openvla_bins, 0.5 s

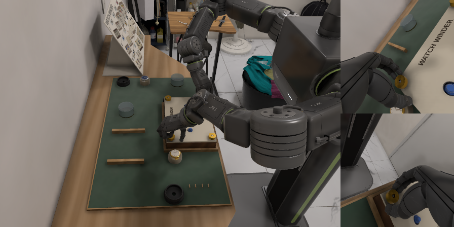R 130 -66 1056, -3 74 67, 54 57 -61, 33, tips 13 17 104, 20 62 105, 5 62 105, -8 33 55, -18 33 50. L 5 78 891, -3 74 67, 96 21 -19, 43, tips 13 -7 105, 20 -62 105, 5 -62 105, -8 -34 55, -18 -33 50. Base. Camera 1539, 3 -75 -67

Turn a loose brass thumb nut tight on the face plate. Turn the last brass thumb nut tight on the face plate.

128 127 129 128 128 128 103 128 128 128 128 128 128 128 128 128 128 128 128 128 128 128 115 140 114 128 128 128 102 132 115 128 128 128 128 128 128 128 128 128 128 128 128 128 128 128 128
